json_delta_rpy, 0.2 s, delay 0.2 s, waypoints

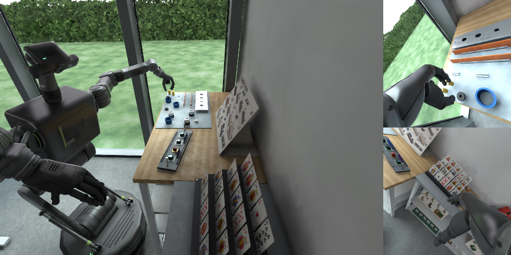R 448 -298 233, 1 0 -100, 88 48 1, 96, tips 15 -12 123, 21 106 124, 4 106 125, -13 107 122, -28 104 102. L 191 768 79, -1 0 -100, -55 -83 0, 34, tips 15 -22 125, 24 -72 125, 6 -71 126, -10 -40 66, -21 -39 59. Base. Camera 837 -506 654, -29 78 -55, 94 33 -3

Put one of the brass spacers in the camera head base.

{"right": {"position": {"x": 0.2, "y": -0.4, "z": 0.2}, "rotation": {"roll": 0.0, "pitch": 0.2, "yaw": 0.1}}, "left": {"position": {"x": -26.0, "y": 55.7, "z": -10.4}, "rotation": {"roll": -0.2, "pitch": -0.6, "yaw": 4.3}, "thumb": {"thumb_x": 0.1, "thumb_y": -0.6, "thumb_z": -0.7}, "index": {"index_x": 0.0, "index_y": -0.2, "index_z": 0.0}, "middle": {"middle_x": 0.0, "middle_y": 0.1, "middle_z": 0.0}, "ring": {"ring_x": 0.0, "ring_y": 0.0, "ring_z": 0.2}, "little": {"little_x": -0.6, "little_y": 0.0, "little_z": -0.3}}, "base": {"forward": -0.1, "left": 0.0, "turn_left": 0.0}}
